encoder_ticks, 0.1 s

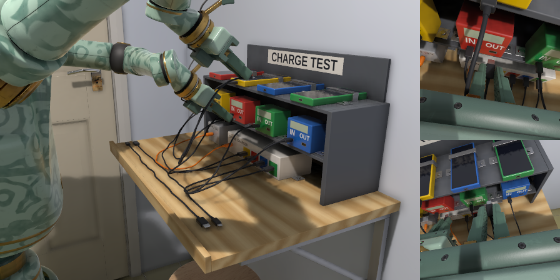R joints 143 42 -119 130 -141 82 72, 526 -169 263, 76 -1 -65, -1 -100 0, 11. L joints 90 13 -89 103 66 -110 -55, 577 -2 126, 77 0 -64, 0 -100 0, 15. Torso joints 276. Base. Camera 101 -855 372, 43 85 -30, 89 -45 -1
3671,2524,690,3532,441,2980,2869,11,3072,2200,1035,3225,2798,792,1419,15,276,0,0,2048

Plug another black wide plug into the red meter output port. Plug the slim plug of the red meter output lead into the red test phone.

3671,2523,689,3532,442,2980,2869,0,3072,2200,1036,3221,2792,800,1414,0,276,0,0,2048
